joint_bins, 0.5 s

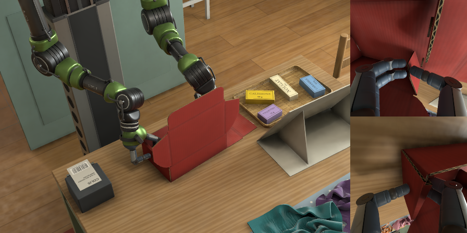R joints -22 -2 89 -27 -77 -62, 490 -72 31, 32 35 -88, -14 94 32, 3, tips 0 -6 120, 12 13 129, -12 14 129. L joints -10 5 86 -25 -83 -73, 530 146 51, 25 -30 -92, 4 95 -30, 5, tips 0 11 126, 12 -13 130, -12 -10 129. Torso joints 753. Base. Camera 1532 -591 1293, -63 38 -68, 57 82 -7

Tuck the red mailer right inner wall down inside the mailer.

128 128 128 128 128 128 0 128 127 129 128 128 128 128 128 128 141 131 144 189 119 102 15 128 128 130 128 129 129 128 129 129 128 128 128 128
